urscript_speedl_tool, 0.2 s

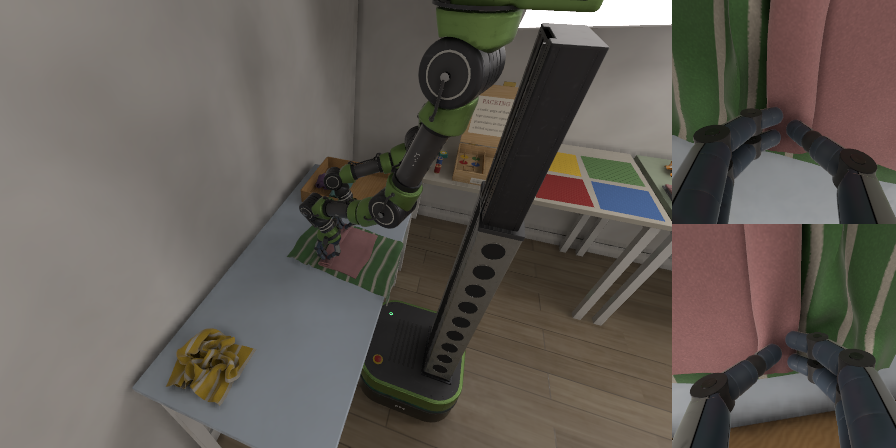R 34 926 1046, -10 99 4, -93 -10 36, 4, tips 0 -11 145, 12 10 146, -12 10 146. L -38 926 869, -10 99 3, 93 10 -36, 3, tips 0 11 146, 12 -10 147, -12 -10 147. Base. Camera 1760, 0 66 75, 100 0 0

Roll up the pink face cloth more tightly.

speedl(in_tool([0.000, 0.000, 0.000, -0.12, 0.01, 0.00]), a=5) # right
rq_move(237) # right
set_thumb([0.000, -0.024, 0.001]) # right
set_index([0.000, 0.021, 0.000]) # right
set_middle([0.000, 0.022, -0.002]) # right
speedl(in_tool([-0.001, 0.002, 0.001, 0.11, 0.02, 0.00]), a=5) # left
rq_move(239) # left
set_thumb([0.000, 0.020, 0.002]) # left
set_index([0.000, -0.020, -0.002]) # left
set_middle([0.000, -0.019, -0.001]) # left
set_base([0.000, 0.000, 0.00])
